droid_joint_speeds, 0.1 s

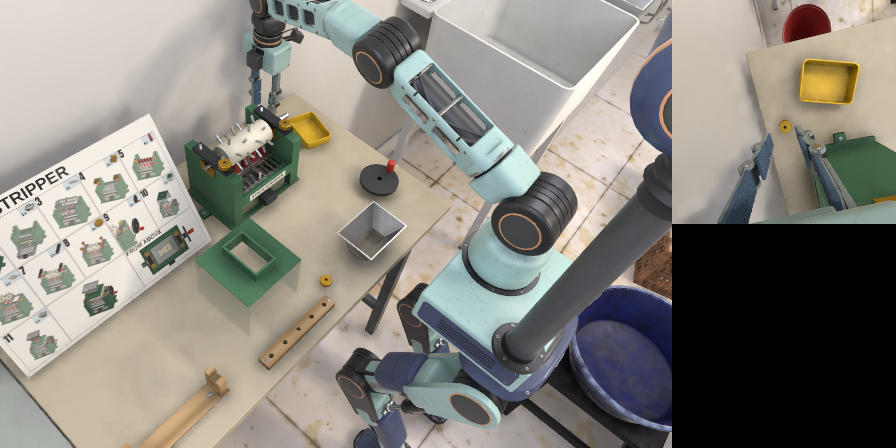R joints -1 66 -18 45 18 70 75, 710 -64 841, 1 1 -100, -100 -5 -1, 41. Torso joints 319. Base. Camera -7 683 1749, 31 -52 -80, -75 -64 13

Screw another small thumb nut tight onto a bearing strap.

[-0.01, 0.12, 0.02, 0.06, 0.02, -0.18, -0.01, 0.70, 0.001, 0.000, 0.000, 0.00]
